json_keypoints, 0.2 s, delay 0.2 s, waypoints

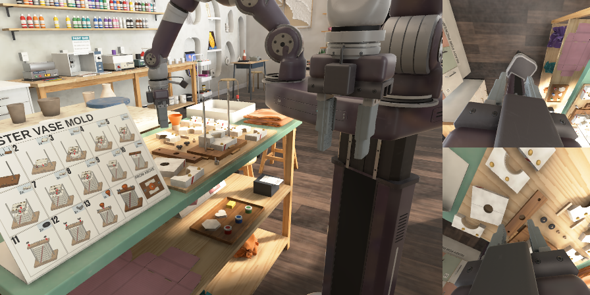R 360 -488 1016, -2 1 -100, -19 -98 -1, 48. L 341 289 1156, -1 -1 -100, 35 -94 0, 42. Base. Camera 689 580 1307, -44 -83 -34, -88 47 -3
{"right": {"points": [361.5, -489.6, 1136.4, 365.9, -455.2, 1016.6, 353.4, -521.6, 1016.2]}, "left": {"points": [341.7, 289.3, 1275.6, 351.5, 259.4, 1155.7, 329.8, 317.6, 1155.5]}, "base": [0.0, 0.0, 0.000]}

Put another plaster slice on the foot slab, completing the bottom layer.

{"right": {"points": [453.2, -505.3, 1066.4, 440.4, -473.4, 946.6, 465.7, -536.1, 946.3]}, "left": {"points": [341.1, 289.8, 1275.9, 350.7, 260.2, 1155.9, 329.5, 318.3, 1155.8]}, "base": [-0.1, 0.2, -0.001]}
